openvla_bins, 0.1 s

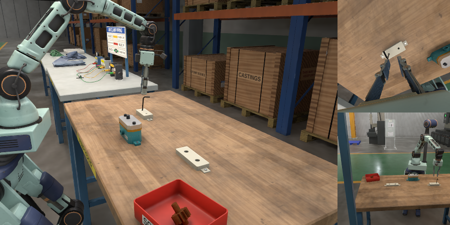R -120 -112 1277, -10 95 28, 20 30 -93, 28. Base. Camera 431, 0 -95 -31

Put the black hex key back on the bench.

129 127 135 129 117 126 52 128 128 128
